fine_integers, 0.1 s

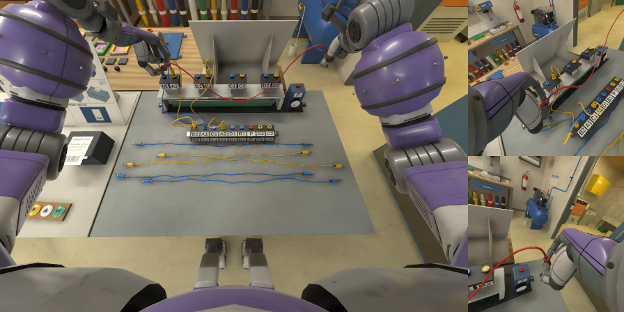R 609 -287 255, 28 12 -95, 77 -62 15, 2, tips 18 35 106, 18 59 108, 7 45 62, -10 44 56. L 555 214 252, -18 -22 -96, -94 32 11, 1, tips 18 -37 105, 20 -59 107, 6 -45 63, -10 -43 56. Base. Head 0 63. Camera 119 0 560, 45 0 -89, 0 -100 0
60884,-28659,25499,27743,13600,4729,241,1804,3458,10627,1827,5853,10754,661,4545,6218,-995,4373,5582,55450,21380,25172,16792,-23148,1028,53,1830,-3674,10526,2036,-5915,10734,621,-4539,6277,-1021,-4308,5570,0,0,0,11,10996

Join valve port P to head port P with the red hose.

62405,-29636,24259,28310,12801,6428,0,1903,4758,9929,2027,4654,10155,664,4547,6210,-995,4369,5589,55405,15300,23835,15814,-22621,2113,33,1941,-4833,9932,2088,-4823,10111,623,-4537,6286,-1018,-4264,5608,-2,3,0,27,10968
